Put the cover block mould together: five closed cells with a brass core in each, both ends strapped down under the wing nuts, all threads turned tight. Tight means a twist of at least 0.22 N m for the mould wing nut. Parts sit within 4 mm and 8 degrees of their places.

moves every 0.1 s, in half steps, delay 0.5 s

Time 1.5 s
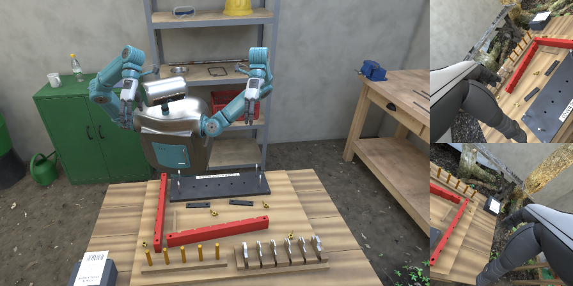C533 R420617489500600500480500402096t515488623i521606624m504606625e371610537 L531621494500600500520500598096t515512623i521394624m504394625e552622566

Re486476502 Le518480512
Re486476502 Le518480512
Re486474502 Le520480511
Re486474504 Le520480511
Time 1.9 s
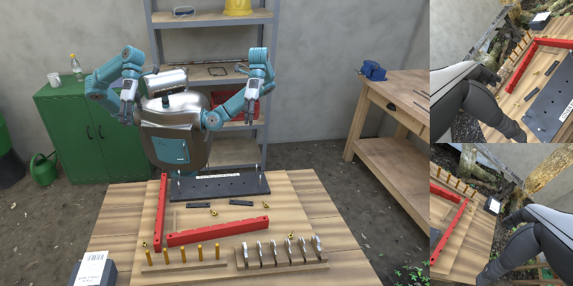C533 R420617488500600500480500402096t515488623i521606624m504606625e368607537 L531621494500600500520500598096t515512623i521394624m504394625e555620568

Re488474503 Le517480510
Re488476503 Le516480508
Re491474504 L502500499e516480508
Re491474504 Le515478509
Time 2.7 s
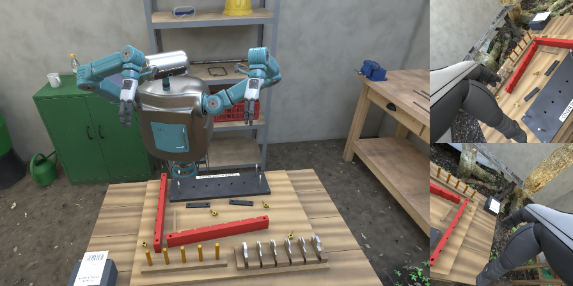C533 R420617488500600500480500402096t515488623i521606624m504606625e361595538 L531621494500600500520500598096t515512623i521394624m504394625e563610573

R500500500e493474503 Le512476508
Re493474503 Le510474509
Re495472504 Le508472510
Re495474504 Le508472510
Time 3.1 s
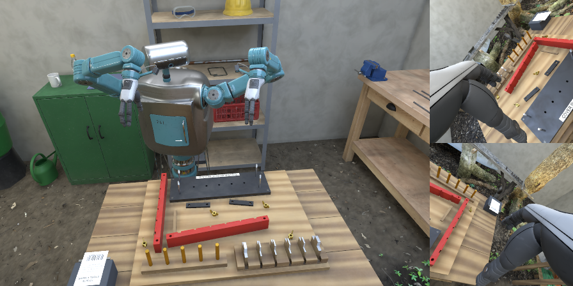C533 R420617488500600500480500402096t515488623i521606624m504606625e360591539 L531621494500600500520500598096t515512623i521394624m504394625e566606574

Re496478502 Le506474508
R500498500e496482502 L500498500e505478507
Re498484501 Le505480507
R500498500e499484503 Le502482506
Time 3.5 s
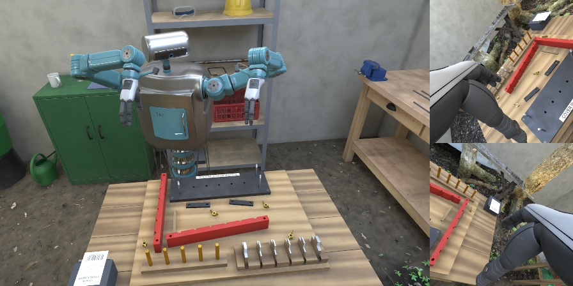C533 R420617488500600500480500402096t515488623i521606624m504606625e358584540 L531621494500600500520500598096t515512623i521394624m504394625e569600577

Re499486503 Le502484506
Re498490501 Le502486504
hold
R500498500e500494500 L499498503e501492502
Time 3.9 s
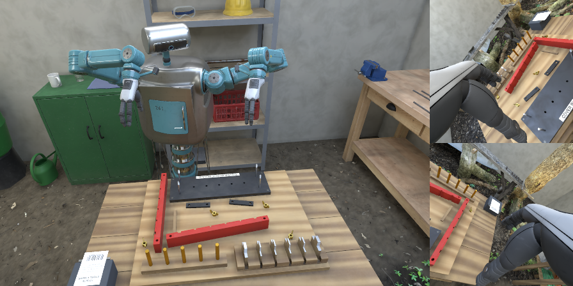C533 R420617488500600500480500402096t515488623i521606624m504606625e358580540 L531621494500600500520500598096t515512623i521394624m504394625e570596578

R500498500
L500498500
hold
hold
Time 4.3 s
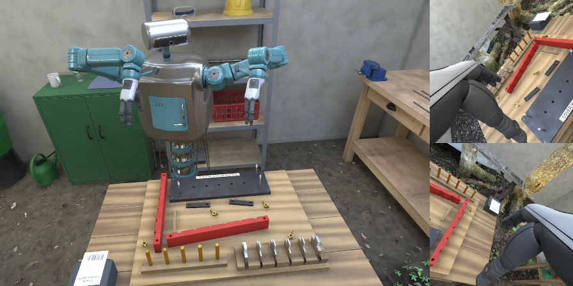C533 R420616489500600500480500402096t515488623i521606624m504606625e357577541 L531621494500600500520500598096t515512623i521394624m504394625e570592579

hold
hold
R501496502 L501496502
R501484502e500492500 L501484502e503490501
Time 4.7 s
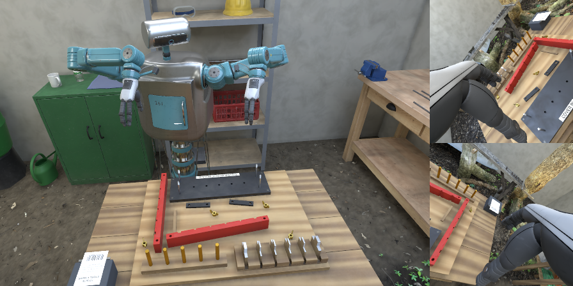C533 R420617489500600500480500402096t515488623i521606624m504606625e357577541 L531621494500600500520500598096t515512623i521394624m504394625e570591579

R501468502e503480501 L501468502e504478498
R501452502e503468503 L501454502e504470494
R501448502e504464505 L501448502e505470491
R500454500e504464505 L500452500e505470491
R499462498e503468503 L499460498e505470491
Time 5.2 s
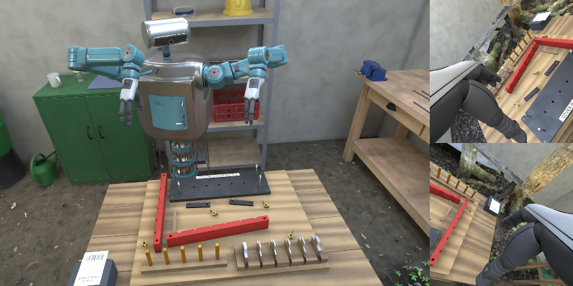C533 R420616489500600500480500402096t515488623i521606624m504606625e357577541 L531620494500600500520500598096t515512623i521394624m504394625e570591579

R499472498e501472502 L499472498e505468496
Le502478499
R499500498 L499500498
hold
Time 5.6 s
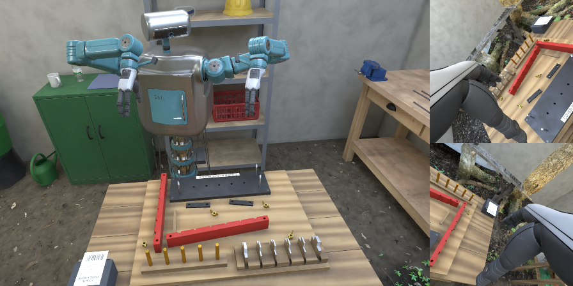C533 R420606489500600500480500402096t515488623i521606624m504606625e358571541 L532610495500600500520500598096t515512623i521394624m504394625e571586578

L499498498
hold
R501498502
R503500503501500497500
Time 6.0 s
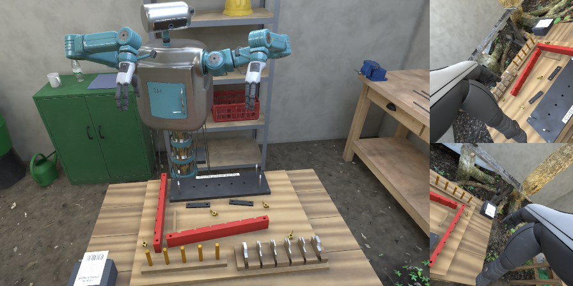C533 R420601489500600500480500402096t515488623i521606624m504606625e358565542 L531606494500600500520500598096t515512623i521394624m504394625e572580577

R510506504504500490500
R519512509510502476500
R527516519516504465500e480520498
R537516526521506452500e472522501
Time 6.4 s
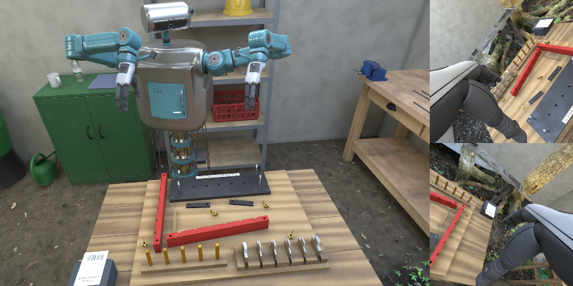C533 R420601489500600500480500402096t515488623i521606624m504606625e358565542 L531606494500600500520500598096t515512623i521394624m504394625e572580577

R546512533529508440500e468528501
R551502539536512431500e461538501
R554486545545518420500e454546504
R550466546556524411500e450558506
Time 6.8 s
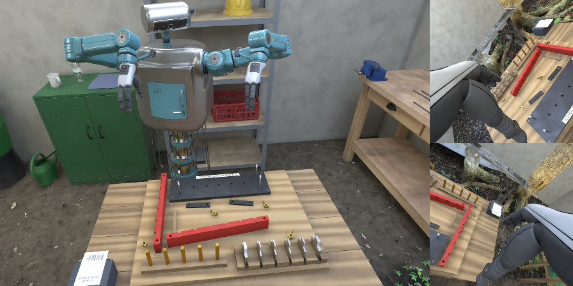C533 R424603490512599505480507402096t515488623i521606624m504606625e357567541 L531606494500600500520500598096t515512623i521394624m504394625e572580577

R540442544566530405500e448562511
R523420534577536400500e441564520
R499402518588538396500e440568527
R466390497600540393500e442572533
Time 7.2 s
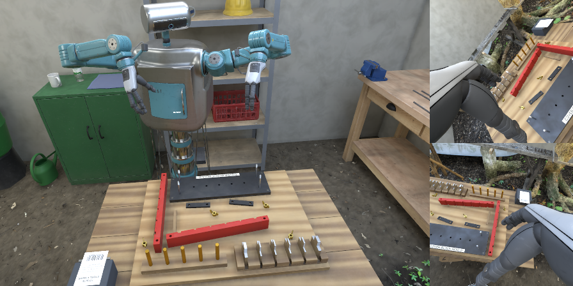C533 R437603500561575525484543411096t515488623i521606624m504606625e348576542 L531606494500600500520500598096t515512623i521394624m504394625e572580577

R433388474611540393500e442572542
R400400453619536391500e443570550
R369424436624534392500
R344458423627530390500
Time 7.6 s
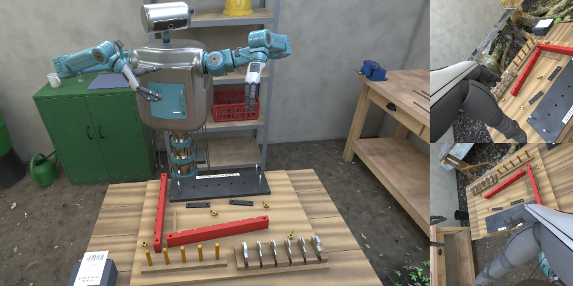C533 R444584507597499524514584448096t515488623i521606624m504606625e336589546 L531606494500600500520500598096t515512623i521394624m504394625e572580577

R330494420627528388500
R323536425627528388500
R327574440622528388500
R338604462615528391500
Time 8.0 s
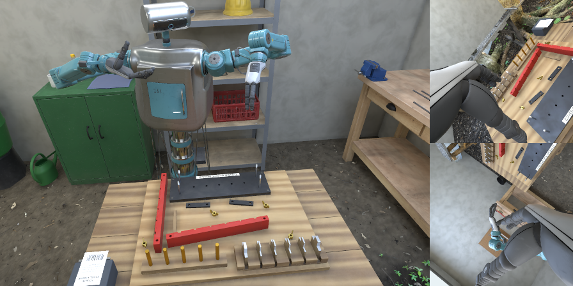C533 R427563498572435475567574501096t515488623i521606624m504606625e327600553 L531606494500600500520500598096t515512623i521394624m504394625e572580577

R354626483606532397500
R375638507600536404500
R397644528594540413500
R417644546586542425500e485498558
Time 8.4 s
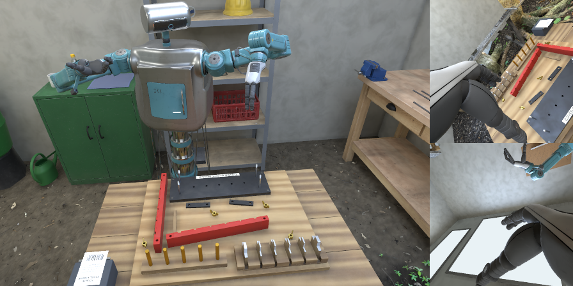C533 R384568479503469405597477510096t515488623i521606624m504606625e314612572 L531605494500600500520500598096t515512623i521394624m504394625e572580577

R434638560578544439500e489496550
R448630572573542452500e492490542
R457616579567540463500e492486538
R467602581562536472500e493486531
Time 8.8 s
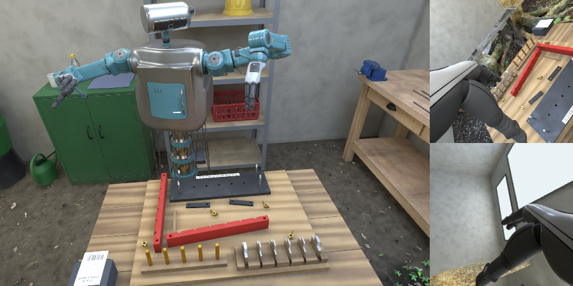C533 R356600480484548414555431452096t515488623i521606624m504606625e309614588 L531605494500600500520500598096t515512623i521394624m504394625e572580577

R473584581554532479500e496488526
R480566576546528485500e498490520
R486550565538522488500
R491536551529518492500
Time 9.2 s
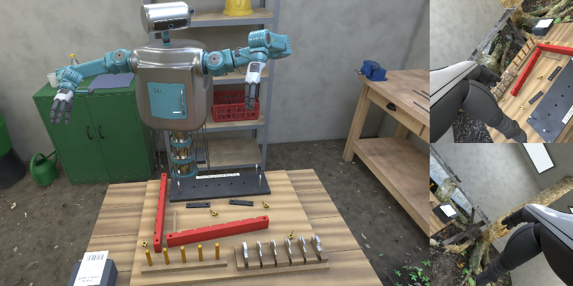C533 R345629496491589456510456411096t515488623i521606624m504606625e307612599 L531605494500600500520500598096t515512623i521394624m504394625e572580577

R494524537522512495500
R496512521512506497500
R499504507
hold
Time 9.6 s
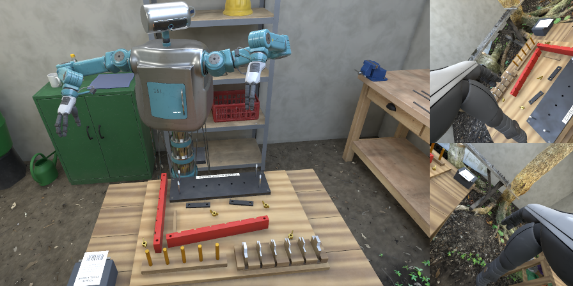C533 R341643512497599486488486402096t515488623i521606624m504606625e306610603 L531605494500600500520500598096t515512623i521394624m504394625e572580577

hold
hold
B500503502
B500510508
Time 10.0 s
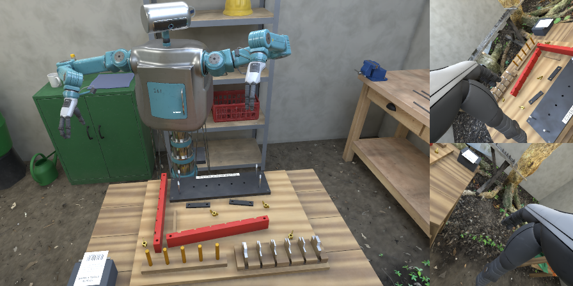C533 R340648519500600500480500402096t515488623i521606624m504606625e306608605 L531606494500600500520500598096t515512623i521394624m504394625e572580577

B501521516
B501532524
B501542532
B500550539
B500556544
B500561548
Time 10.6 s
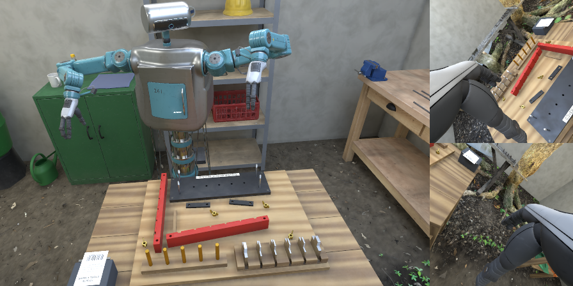C533 R343648517501600500482500402096t515488623i521606624m504606625e310608601 L535605495500600500519500598096t515512623i521394624m504394625e577580579

B500565550
B500566551
B499565551
B499563549
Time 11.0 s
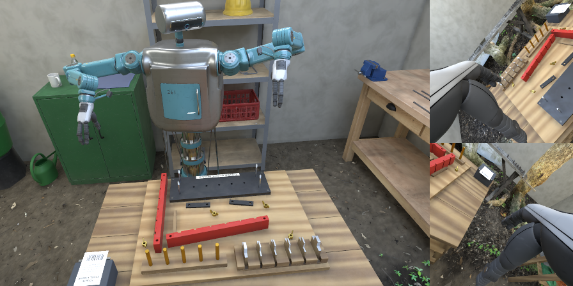C533 R373648503500600500492500400096t515488623i521606624m504606625e332608582 L565605501500600500508500600096t515512623i521394624m504394625e600580591

B500558545
B500552541
B500545535
R496500502500500500500 B501536528
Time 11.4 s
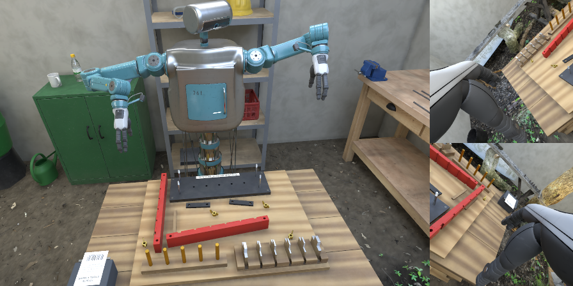C533 R418648489500600500508500400096t515488623i521606624m504606625e366608560 L609606517500600500493500600096t515512623i521394624m504394625e628580611

R496500502 B501526520
B500515512
hold
hold
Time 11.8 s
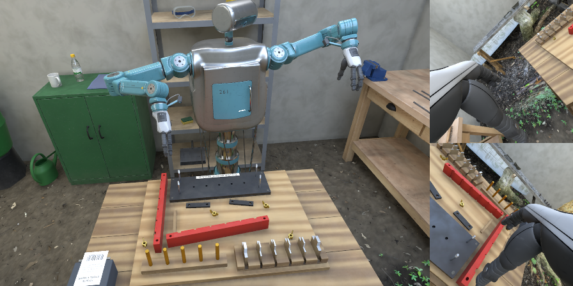C533 R458648482500600500521500402096t515488623i521606624m504606625e395608547 L644606536500600500479500598096t515512623i521394624m504394625e649580630

hold
hold
hold
hold
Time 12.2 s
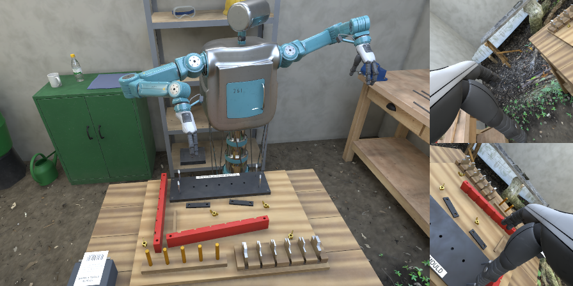C533 R475648481500600500526500404096t515488623i521606624m504606625e405608543 L657606545500600500474500597096t515512623i521394624m504394625e656580637

hold
R495506493500508500500t500501500i500499500m500499500 L490516491
R491512489500516500500t500506501i500494501m500493500 L483534481
R486520482500524500500t500511501i500489501m500488500 L473554468
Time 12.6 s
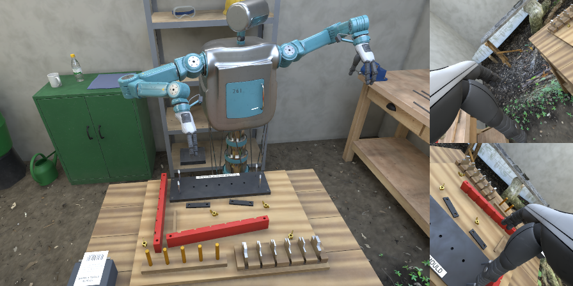C533 R474648481500600500526500403096t515488623i521606624m504606625e405608543 L656606545500600500474500597096t515512623i521394624m504394625e655580637

R480526478500532500500t500515501i500486501m500488500 L463568459
R477530475500536500500t500513500i500488500m500488500 L457578455
R476532473500536500500t500512500i500489500m500488500 L456582453
R476530473500538500500t500513500i500489500m500488500 L456582453
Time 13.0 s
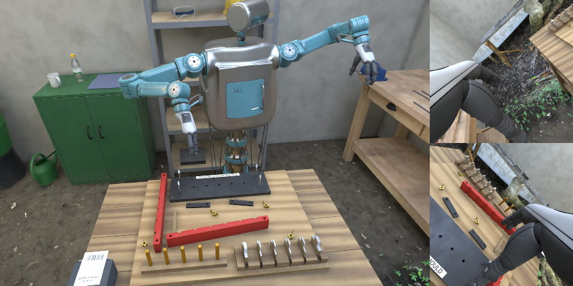C533 R473648481500600500522500403096t515489623i521604625m504606625e405609543 L655608544500600500474500597096t515512623i521394624m504394625e656581636

R478530474500538500500t500506500i500490500m500489500 L456582453
R476530473498538501500t500504500i500495500m500495500 L460576456
R476530473499536503500t500503500i500497500m500496500 L464568461
R477530475501536502500i500497500m500499500 L472550470
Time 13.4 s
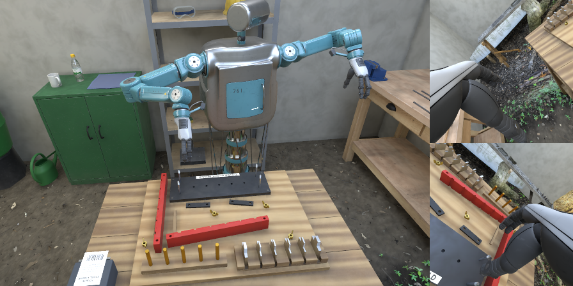C533 R469654476500600500500500400070t515505624i521589626m504590625e407614540 L647622535500600500474500597096t515512623i521394624m504394625e661590626

R478530474500538500500t501513499i500490499m500495499 L481532482
R476530473500538500500t500501500i500499500m500499500 L492516492
R476530473500536500500i500503500
R477530475498536501500 L500500500
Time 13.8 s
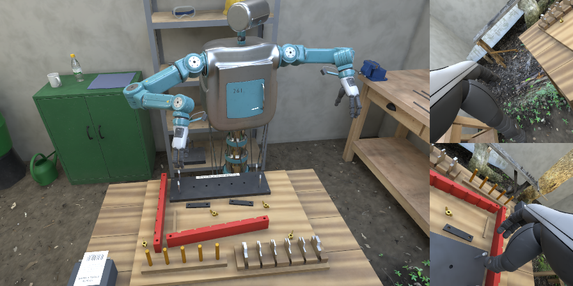C533 R464660470500600500472500404050t515513624i521578626m504579625e411620537 L638639526500600500474500597096t515512623i521394624m504394625e663610612

R478530474498538501500m500501500
R478530473500538500500
R478528473500538500500
R476528473498538501500
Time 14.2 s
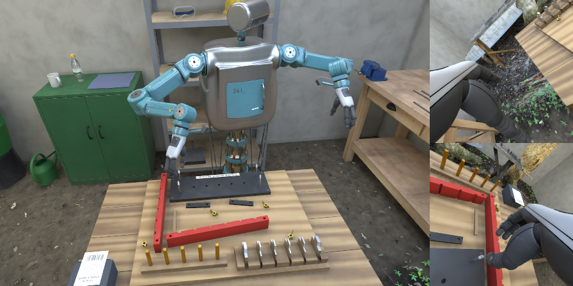C533 R459666466500600501450501414038t516521624i521572625m504576625e415624534 L635645522500600500474500597096t515512623i521394624m504394625e662615609

R476530473498536501500 L500500500
R476530473500536500500e534510477
R476530473501538502500e537508476
R476530473501538502500
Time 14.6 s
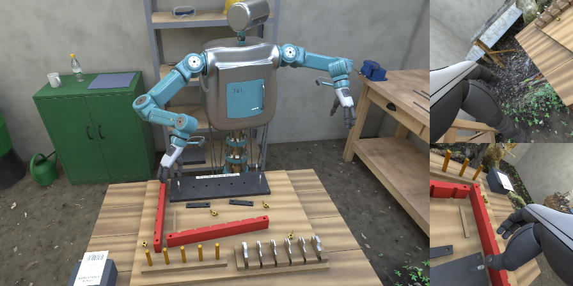C533 R453673459500600500426501433046t515516624i521577625m504577625e423631529 L635645522500600500474500597096t515512623i521394624m504394625e662615609

R478530474500536500500
R479528476498534501500
R480526478498532501500
R484518483498524501500
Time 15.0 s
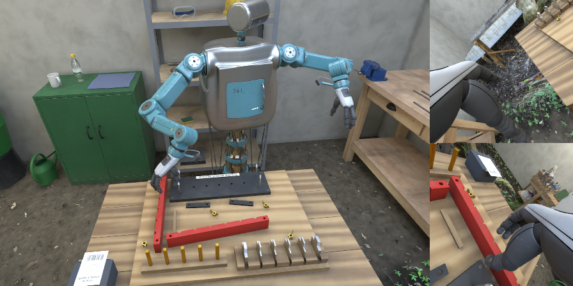C533 R448680454500600500410501456046t515516624i521577625m504577625e430634524 L635645522500600500474500597096t515512623i521394624m504394625e662615609

R491512489500514500500
R496506495500506500500
hold
hold
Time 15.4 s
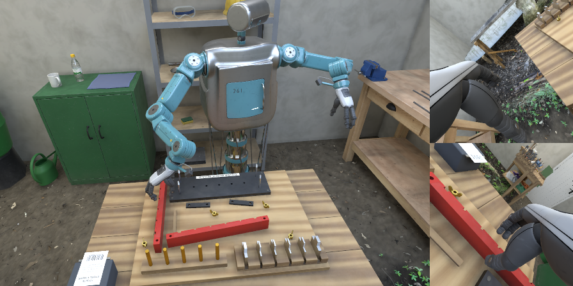C533 R443686448500600500402500481046t515516624i521577625m504577625e440635519 L635645522500600500474500597096t515512623i521394624m504394625e662615609

R500514504t500503500i500497500m500497500 Lt500498501i500502501m500503500
R500528506499502503500t500505500i500495500m500495500 Lt500492501i500508501m500508500
R500536504t500505500i500495500m500495500 Lt500489501i500511501m500512500
R501532502t500505500i500495500m500495500 Lt500488500i500513500m500512500
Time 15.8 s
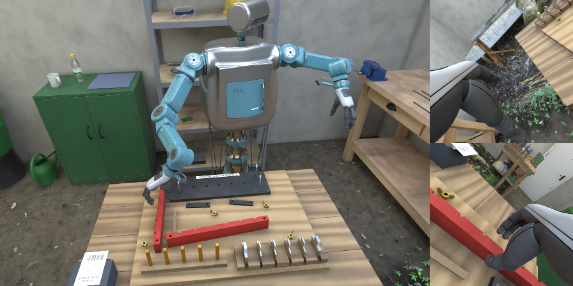C533 R442688446500600500400500491046t515516624i521577625m504577625e443635518 L635645522500600500474500597096t515512623i521394624m504394625e662615609

R501520502t500504500i500495500m500495500 Lt500488500i500511500m500512500
Rt500504500i500495500m500495500 Lt500488500i500511500m500512500
Rt500504500i500495500m500495500 Lt500488500i500511500m500512500
Rt500504500i500495500m500495500 Lt500491500i500505500m500502500
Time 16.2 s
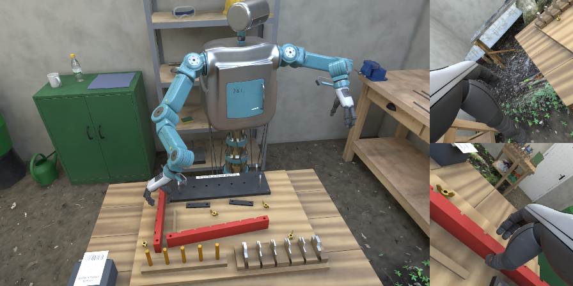C533 R442692447499600500400499491039t515519624i521574625m504574625e444637518 L635645522500600500474500597092t515507624i521400626m504399625e662615609

Rt500505500i500495500m500495500 Lt500499500i500501500m500501500
Rt500505500i500495500m500495500 Lt500499500i500502500m500501500
R500502500t500505500i500494500m500498500 Lt500489499i500509499m500507499
Rt500505499i500496499m500498499 Lt500499500i500502500m500502500
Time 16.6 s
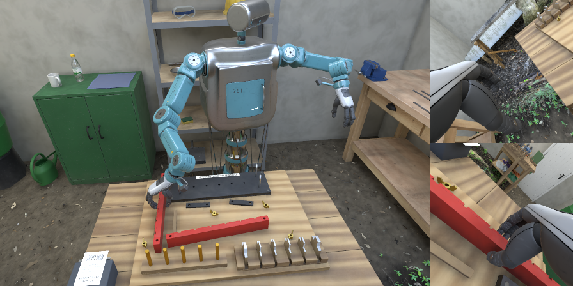C533 R442695447499600500400499492029t515524625i521568625m504568625e444638519 L635645522500600500474500597062t515492624i521415626m504415625e662615609

Rt501517494i499490496m500495497 Lt500493500i500504500m500503500
Rt502527489i499483493m500491496 Lt500505500i500496500m500499500
Rt503530488i499481492m500490496
Rt503529488i499480492m500489496 Lt500504500i500497500m500499500
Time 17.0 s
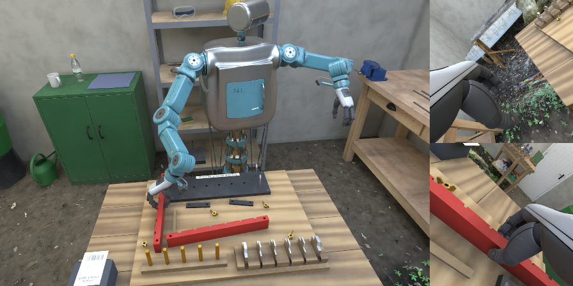C533 R442695447499600500400499492020t516528625i521563626m504563626e444638519 L635645522500600500474500597054t515487624i521419626m504417625e662615609

R500494500
R500486500m501489496
R500470500
R499448498
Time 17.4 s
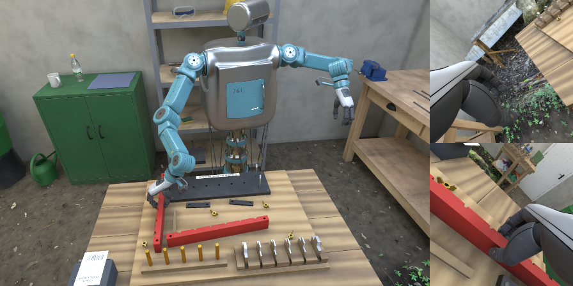C533 R442696447499600500400499492017t515531624i521562625m504563625e444638519 L635645522500600500474500597044t515481624i521424625m504421625e662615609

R499422498
R503402503499498498500e474468494
R519410514499486498500e465474504
R536430528500472500500e461486514
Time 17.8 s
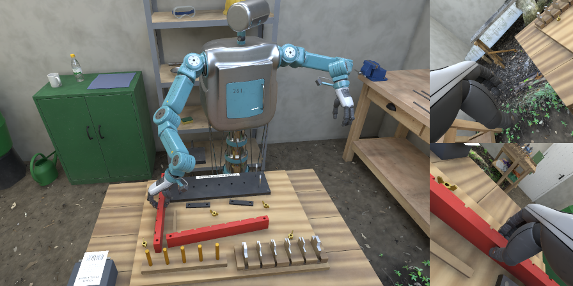C533 R442695447499600500400499491016t515531624i520562625m503562625e444638519 L635645522500600500474500597050t515485624i521421625m504420625e662615609

R546454537500464500500e463496520
R549464538500460500500e467498520 L498500501
R551474539500460500500e471500519 L481502495499502503500
R551478539500460500500e477498516 L458504487500502504500
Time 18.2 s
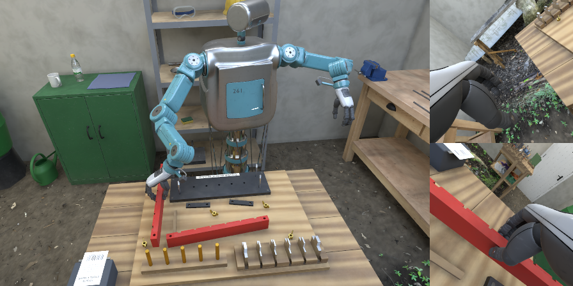C533 R442682447500600500400500491016t516531624i520562625m504562625e440634518 L635645522500600500474500597050t515485624i521421625m504420625e662615609

R550482537502462499500e478498516 L433508480499504507500
R550484537502462499500e481496512 L415510473498504510500
R550486537500460500500e481498512 L403512469498504510500
R550486537499460498500t501529488e483498511 L398512469498506510500
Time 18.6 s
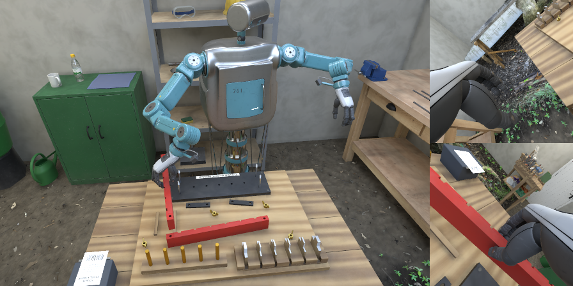C533 R451672454500600499405499467016t517531624i519562625m504561625e433632522 L634645522500600500474500597050t515485624i521421625m504420625e662615609

R549488540502462499500e487496510 L398512469498506512500
R549488540502462499500e489498509 L398512469498506512500
R549488538500460500500e490498506 L398512469498506512500
R549490538500460500500e492498506 L398512469498506512500
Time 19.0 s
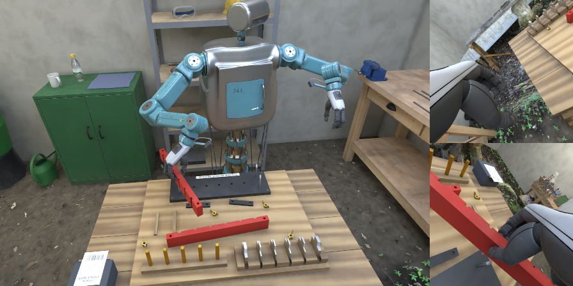C533 R463669463499600500421499439016t516531624i519562625m504561625e427632526 L618647517494600499477499597050t515485624i521421625m504420625e656627594

R550490537500462500500e494498502 L398510469496504510500
R551490539501462497500e496498502 L398510469496504510500
R551490539501460497500e496498502 L398512469498506512500
R549490538500460500500t500529488e498498501 L398512469498506512500
